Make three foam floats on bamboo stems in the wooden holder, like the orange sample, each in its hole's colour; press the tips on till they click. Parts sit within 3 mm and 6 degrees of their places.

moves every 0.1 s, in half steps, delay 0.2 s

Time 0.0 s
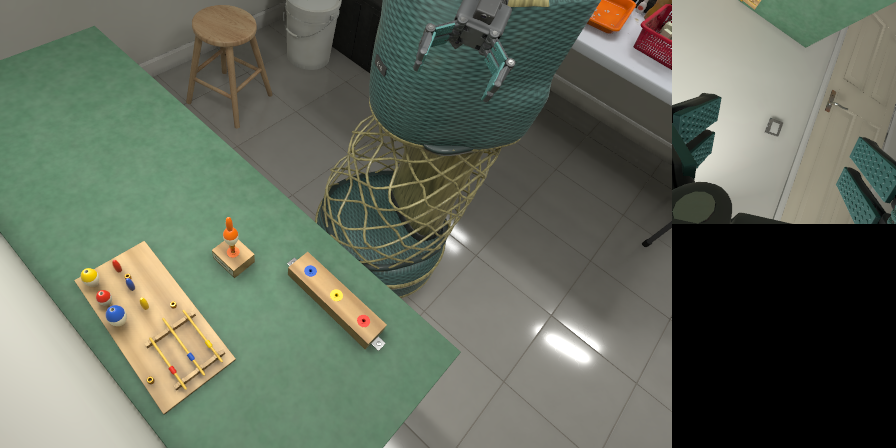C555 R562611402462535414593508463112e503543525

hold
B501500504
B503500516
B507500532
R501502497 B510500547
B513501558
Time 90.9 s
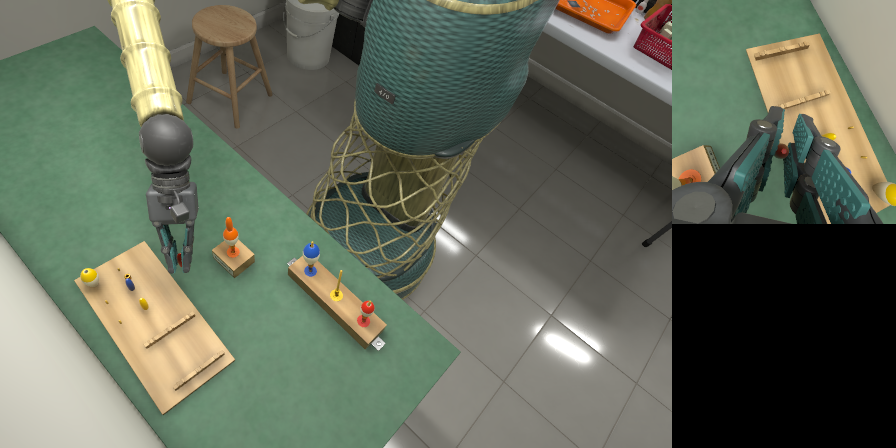C555 R454696357505585448401499489012e415617498

R604478481e530468445
R602478479500502500500e532468445
R602480481e536470442
R602480481500502500500e540470442
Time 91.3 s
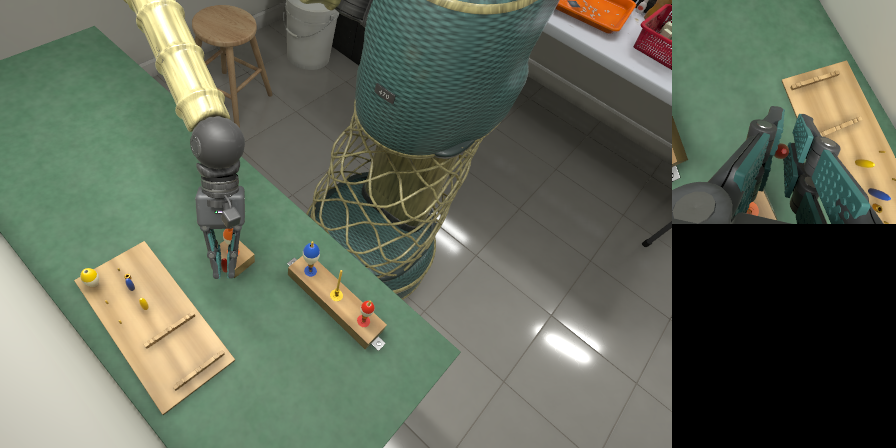C555 R476691353504585448400499490012e422609486

R602480481500502500500e542474439
R604484481500502500500e546474439
R604484481500502500500e550474438
R602484481500504500500e552476438
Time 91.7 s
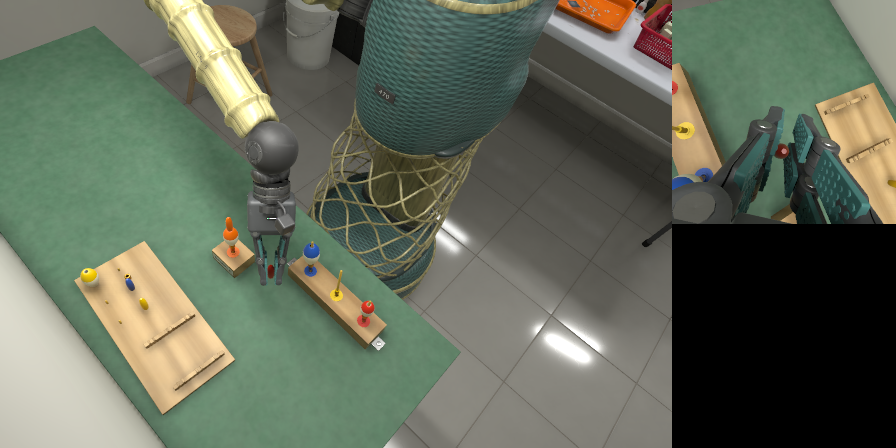C555 R498687348503585448400499492012e431603473

R602486481e554478438
R604488479498502498500e557482437
R602490479e562484438
R598492482500502500500e562486440
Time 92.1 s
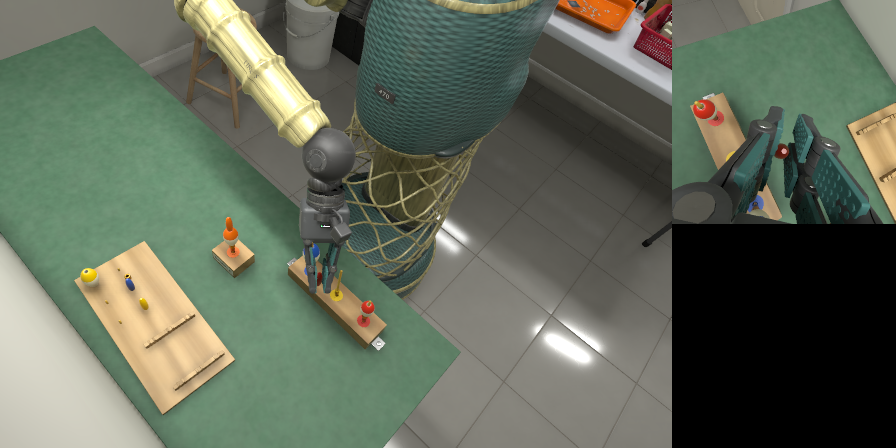C555 R521684344502585447400499494012e443598459

R587496485e557490447
R569502488e545496459
R541510492e526502474
R518514497e512506486
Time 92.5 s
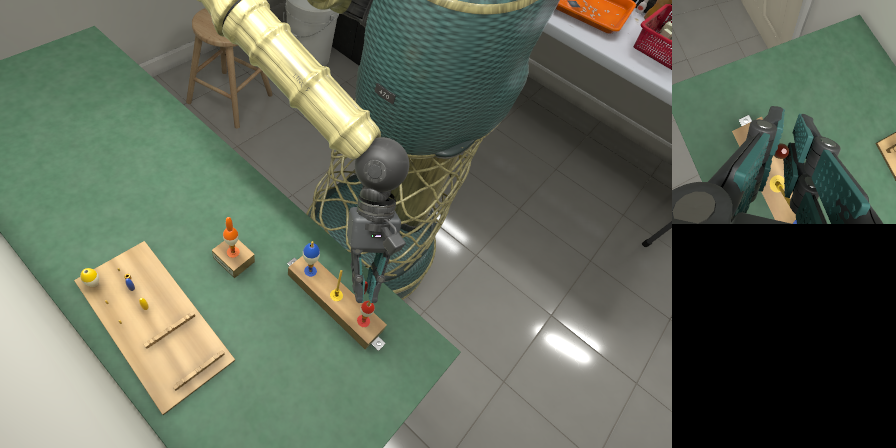C555 R539683340501585447400499495012e455596448

R504510499e501506494
hold
hold
hold
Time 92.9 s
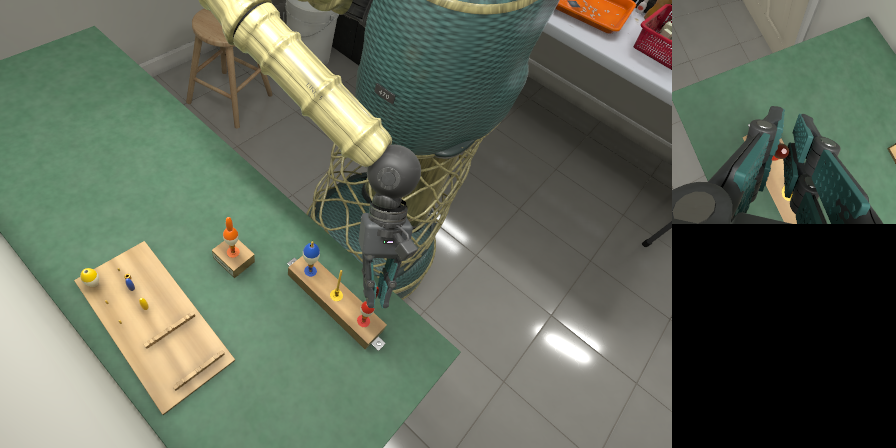C555 R542685340502585447400499495012e456597446

hold
hold
R500500502
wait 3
R498508498
R496516499
R498516498
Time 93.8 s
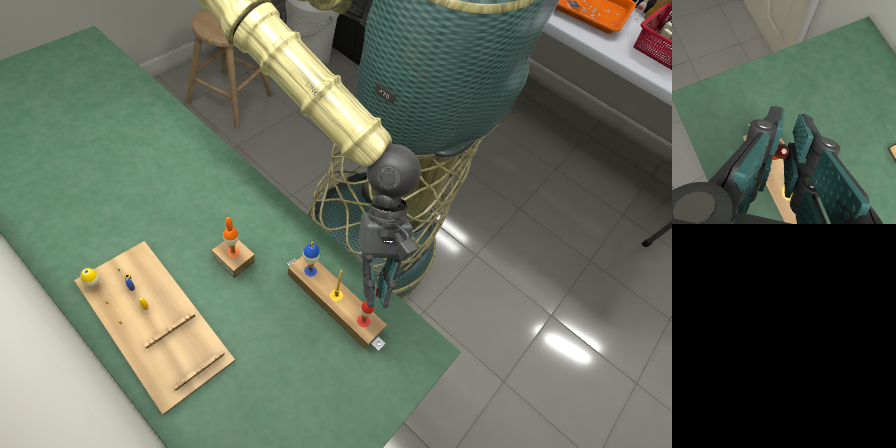C555 R542685340502585447400499495012e456597446

R500510500
R500510500
R500512500
R502512500
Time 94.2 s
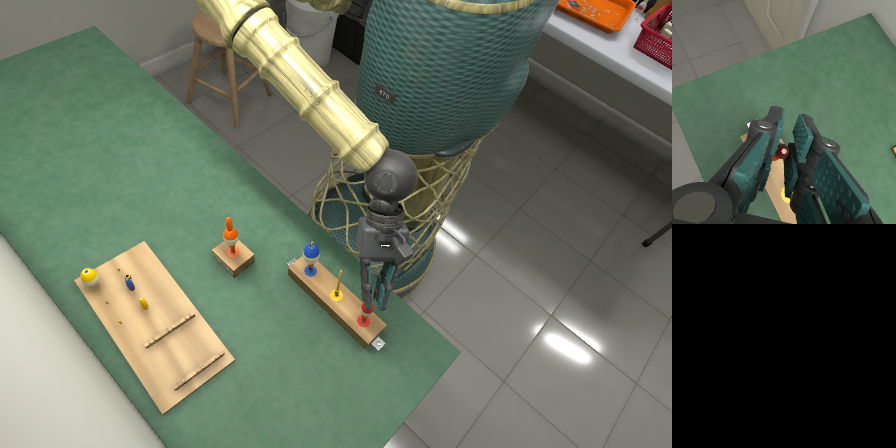C555 R541688340502585447400499495012e456598445

R504512501
R506512501e501510494
R506514501e501512494
R502516500e501510494
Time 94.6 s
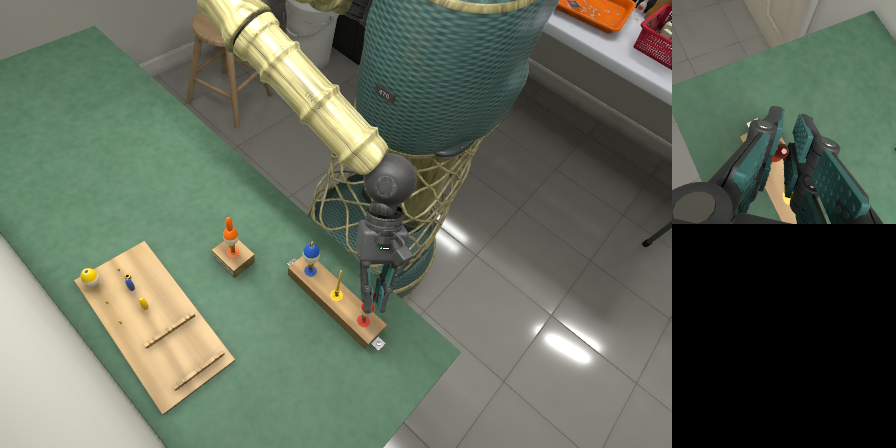C555 R542691340502585447400499495012e456599444

R500516500e499508496
R500512498
hold
R500506498
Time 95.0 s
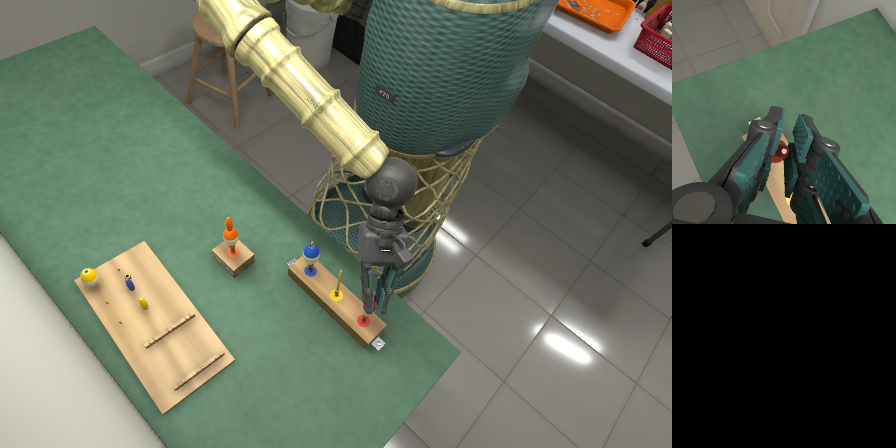C555 R542692340502585447400499495012e456601444

R500500498
R500494498
R500490498
R500490500
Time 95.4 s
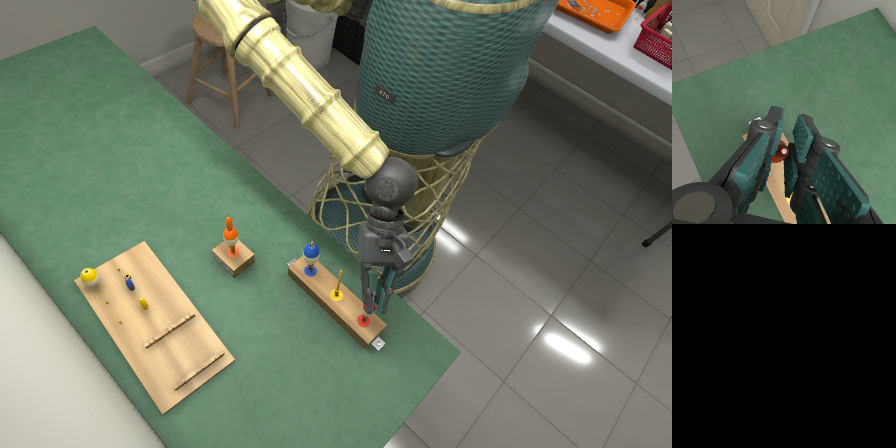C555 R542692340502585447400499495012e457600444

hold
hold
hold
R506504499499500506500
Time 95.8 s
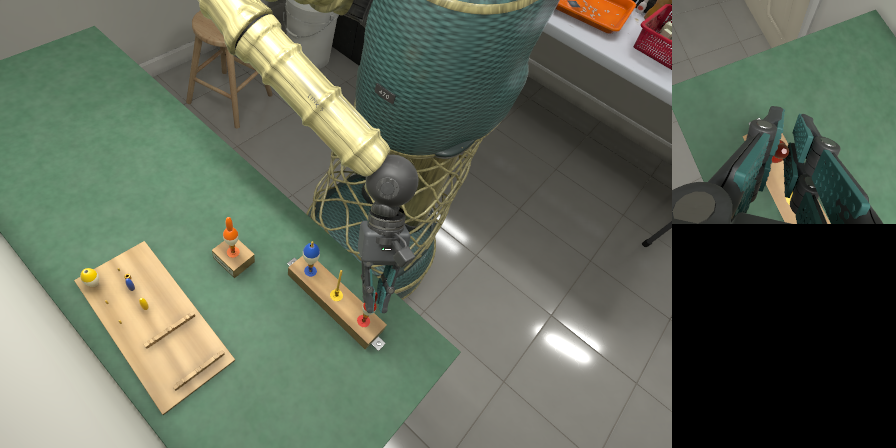C555 R542691340502585447400499495012e457599444

R510506501499500510500
R510506501
R504504499
R500502500
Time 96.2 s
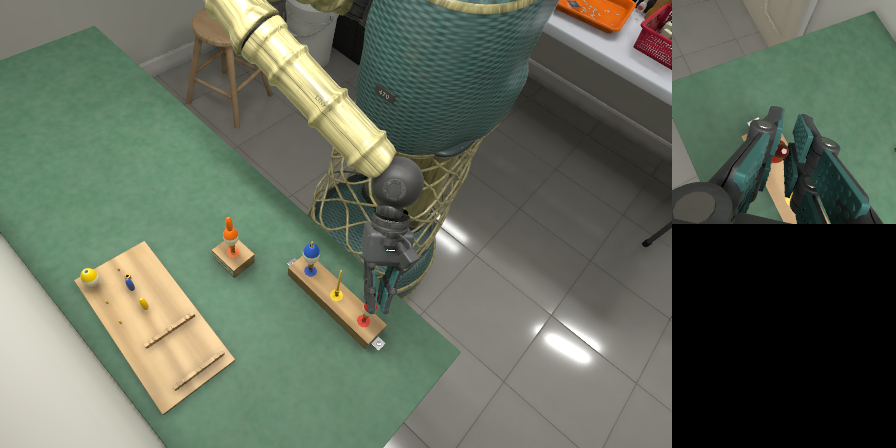C555 R544692340498585447400494495012e460598442

R500502500500500500510
R502502500500500500508
hold
hold
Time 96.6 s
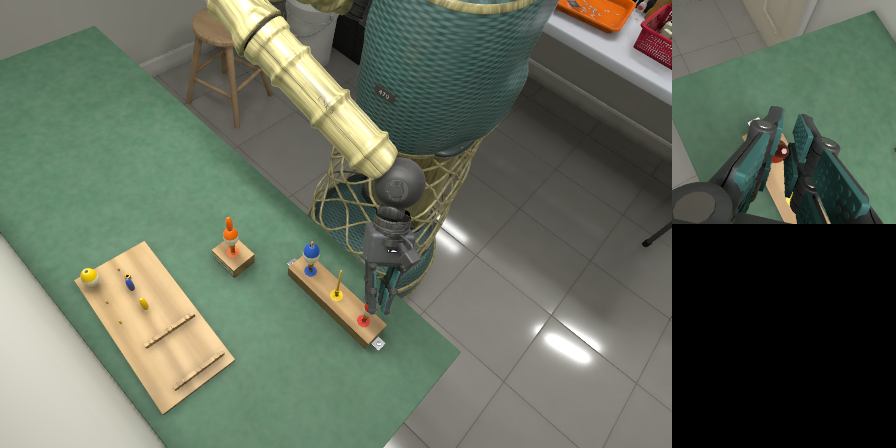C555 R544692340498585447400494495022e460598442

R498498500
R494498501501500496500
R488498500501500490500e471520512
R484500500e473520512
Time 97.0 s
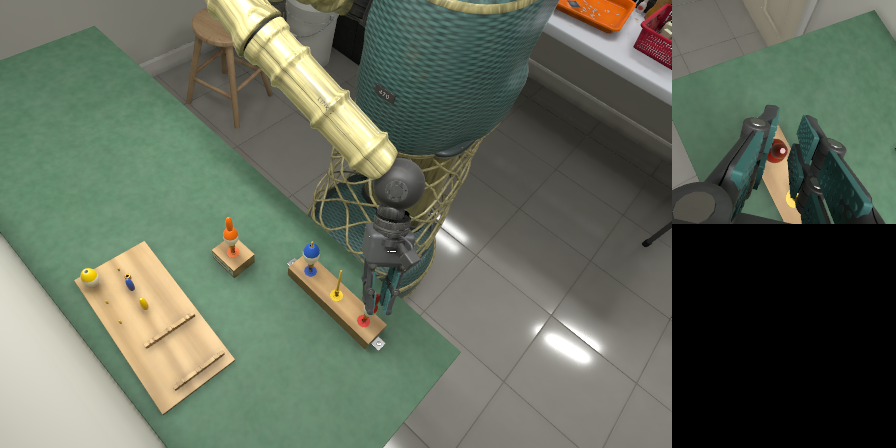C555 R543692340499585447400496495020e459598443

R488502500499500496500
hold
R502498500
R502494500
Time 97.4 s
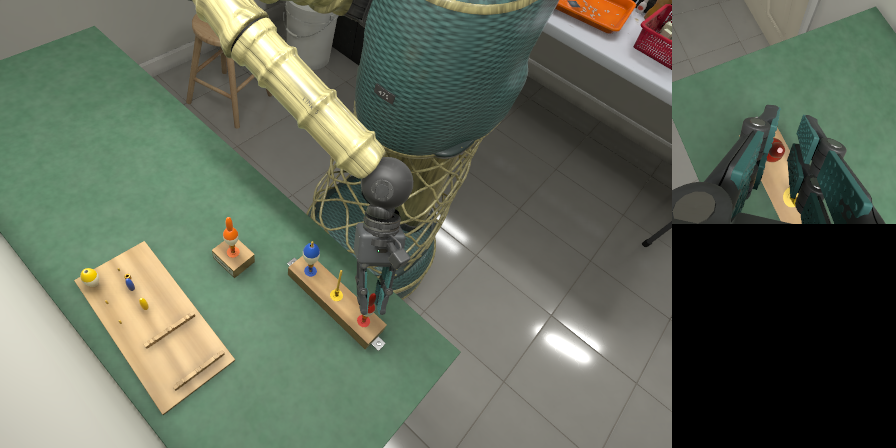C555 R541692340502585447400500495020e455601444

R504486499
R506476501
R504468501500500500507
R502464500
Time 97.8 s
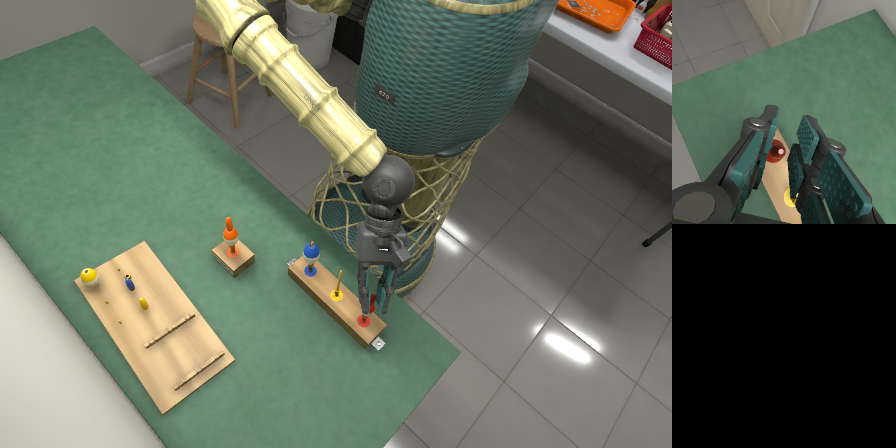C555 R542689340502585447400500495020e456599445

R500462500e499486508
R496452501e496482515
R484444502e491478524
R454454507e473486536
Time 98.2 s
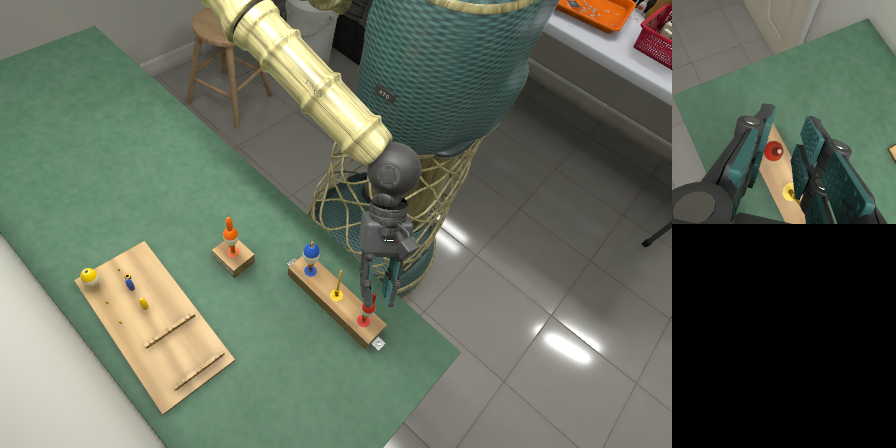C555 R541681340502585447400500495027e456595447

R423472509e452500547
R400494511500502500500e441512553
R393508514e441518555
R393516514e442522557
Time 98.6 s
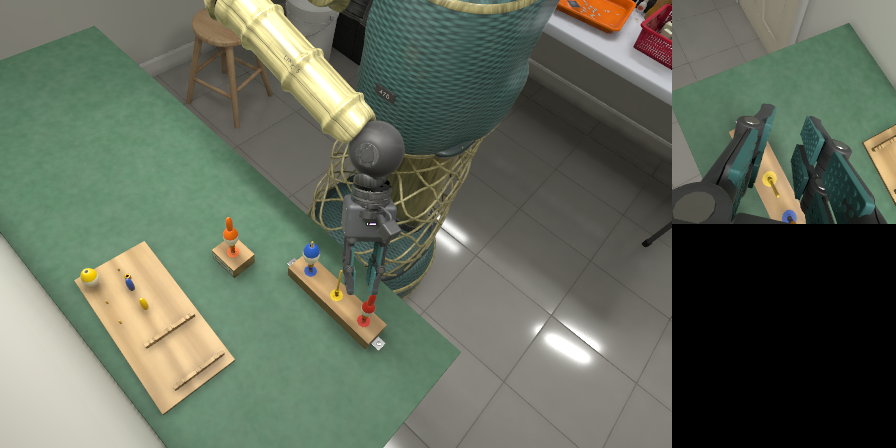C555 R527674342502585447400500496027e447594457

R393520514502502500497e445526555
R393524512e449528552
R395524511e451530552
R395526513500502502500e453530553
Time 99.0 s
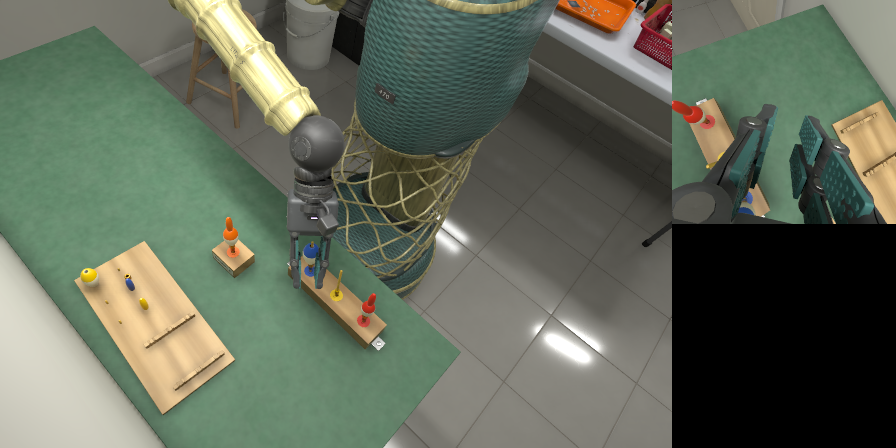C555 R504678345502585448400500497024e435600469

R395530513e457532551
R395530511500502500500e461532550
R395532511500502500500e465530548
R397532513e466534545
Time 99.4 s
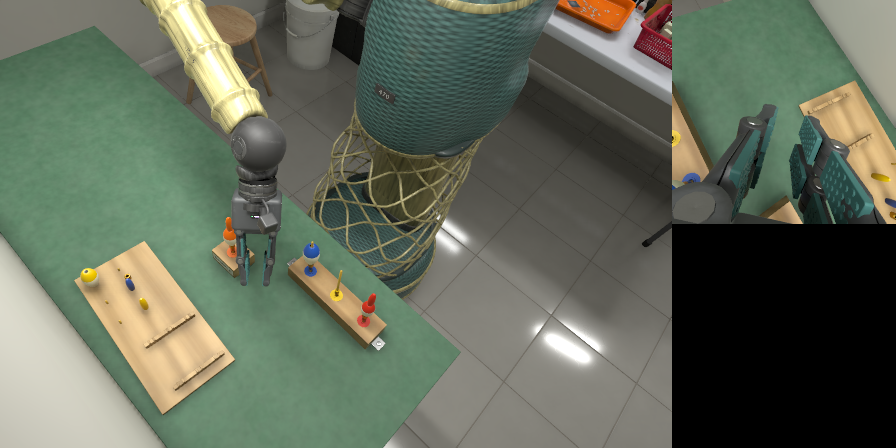C555 R481685348501585448400500498024e425607480

R399532513500502500500e468534545
R397536513e472536541
R397538511500502502500e475536536
R398536511500502502500e477536536
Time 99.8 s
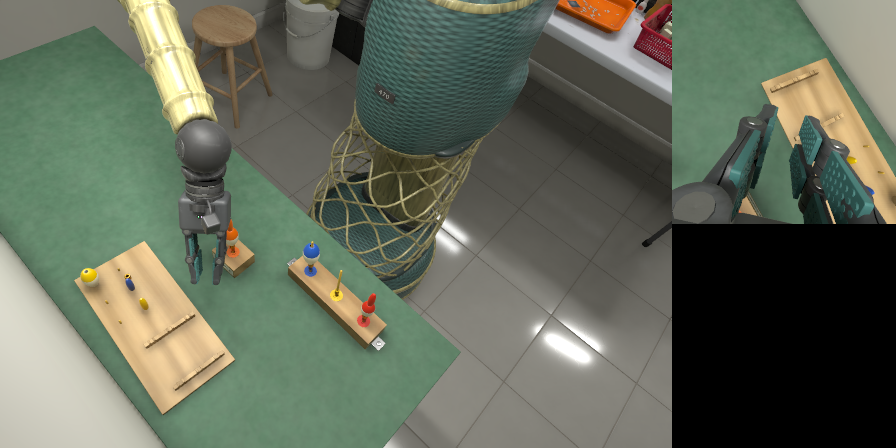C555 R458692351501585448400500499024e418614490

R401538513e479536533
R397538513500504500500e480536531
R401542513e483538525
R413542511e487534520
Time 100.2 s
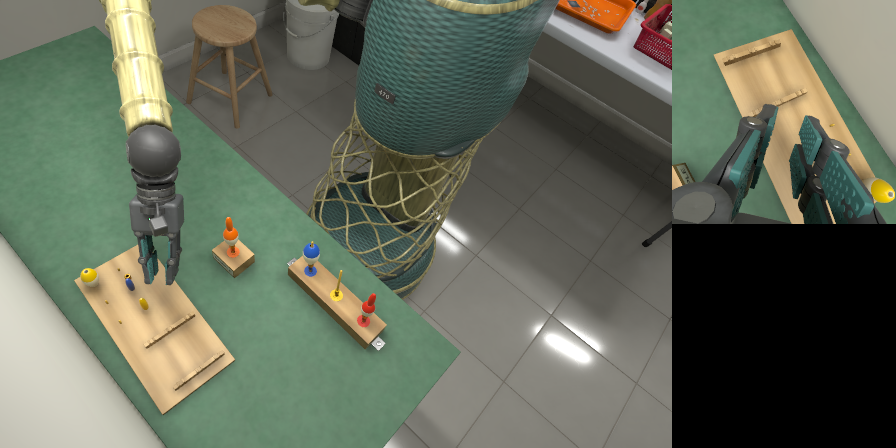C555 R436701353500586448400500500024e414622497

R430540508e490530514
R456530504e493524507
R480524503
R496512501
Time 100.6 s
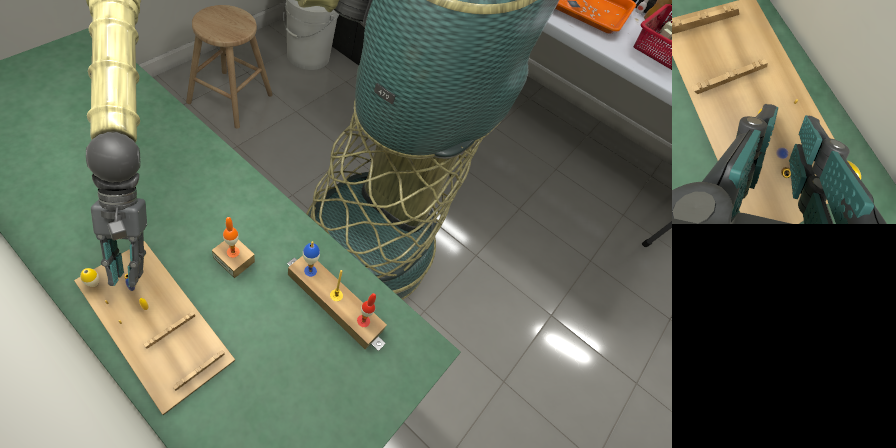C555 R420709355500586448400500501024e411629501

hold
hold
hold
hold
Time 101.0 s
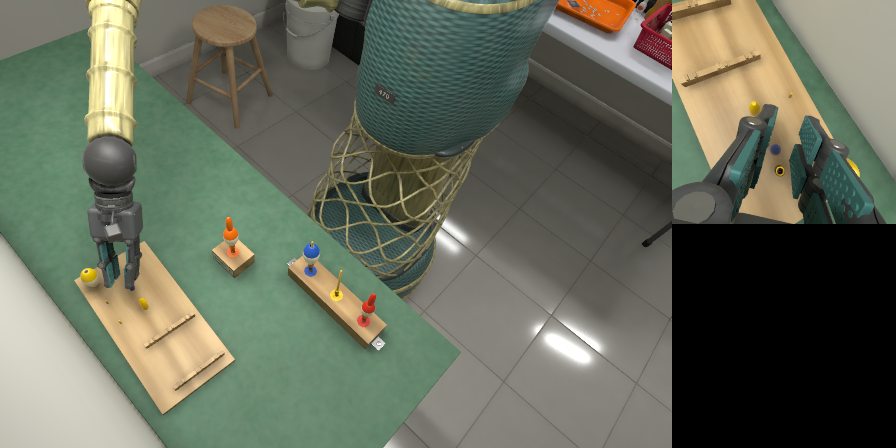C555 R420711356499586448400500501024e411630501

R502500498
hold
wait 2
R502512500
R502528500
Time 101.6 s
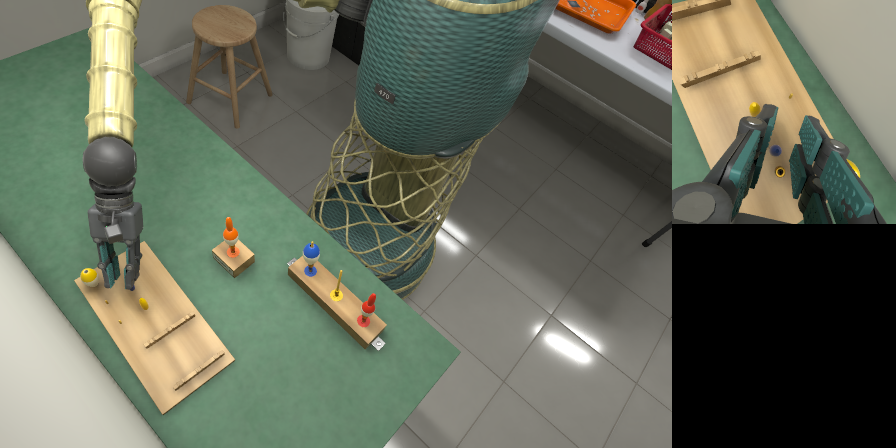C555 R420711355499586448400500501024e411630501

R500540498
R500542498e499522492
R500532500e499516494
R500520500e499510496
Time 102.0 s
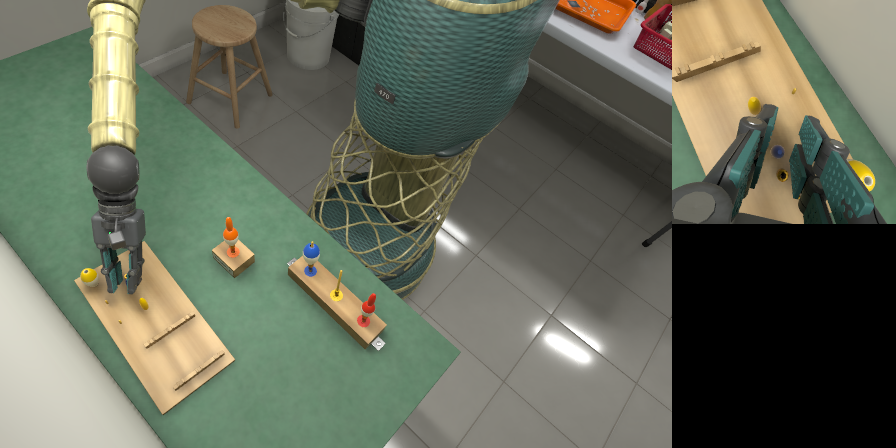C555 R420718355499586449400500501024e411633499

R502508500e500506498
R502506502e500504498
hold
hold
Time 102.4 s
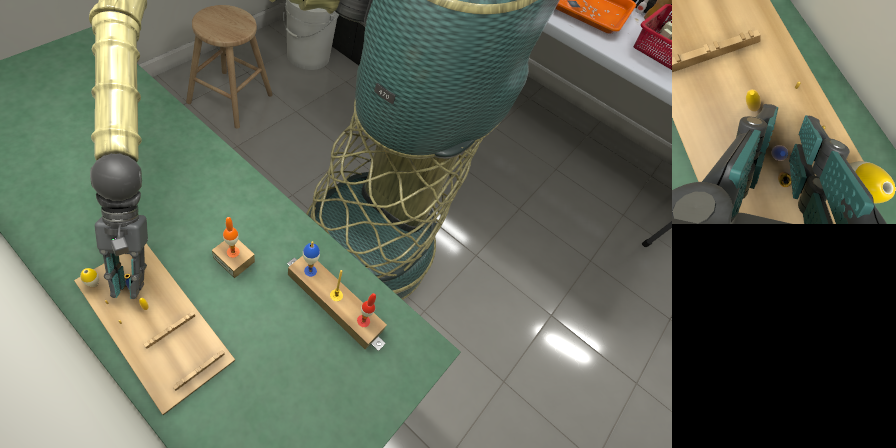C555 R420721355499586448400500501024e411635498

R500498500500500502475
hold
hold
hold
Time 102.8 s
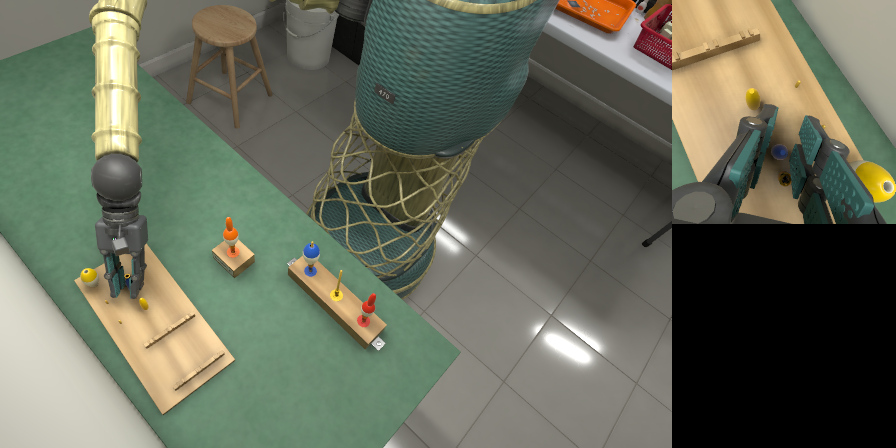C555 R420721355499586448400499501013e411634498

hold
R502500500
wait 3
R500488500
R502472500
R512448502e501478508
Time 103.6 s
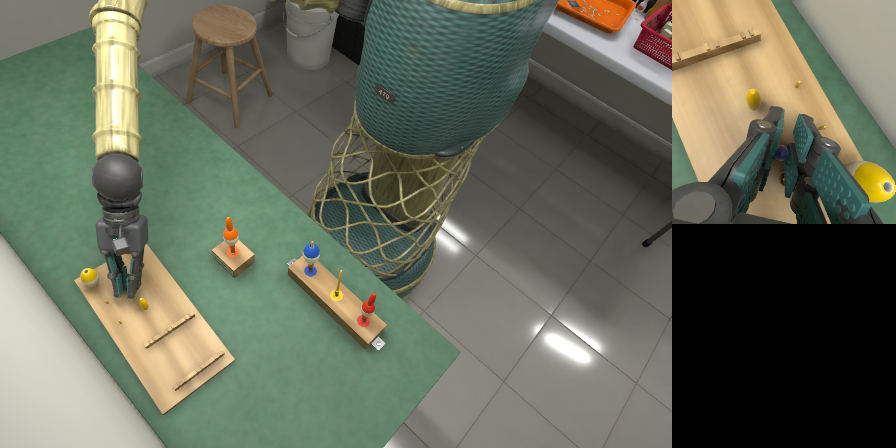C555 R420721355499586448400499501013e411634498

R527432504500502500500e502470512
R550426507
R572430508500502500500
R586438510500502500500e512452498
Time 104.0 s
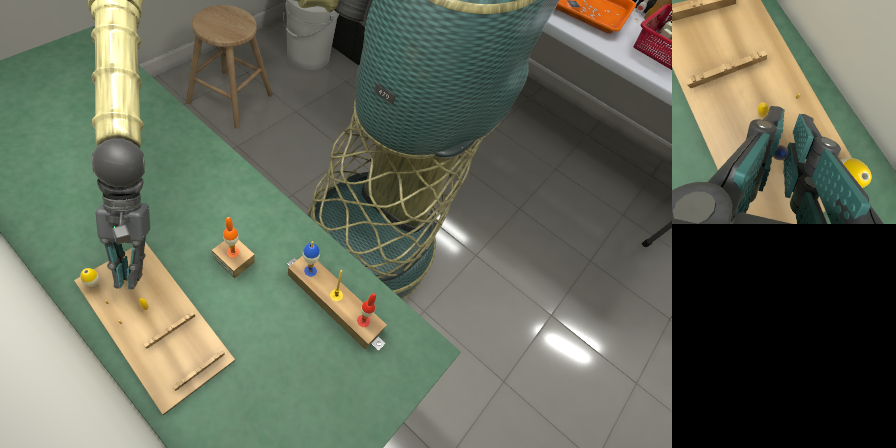C555 R425708356498585448400499502013e412627501

R591444511502504500500e512456498
R591450513e513458494
R593454513500502500500e517454489
R595458512500504500500e518458485
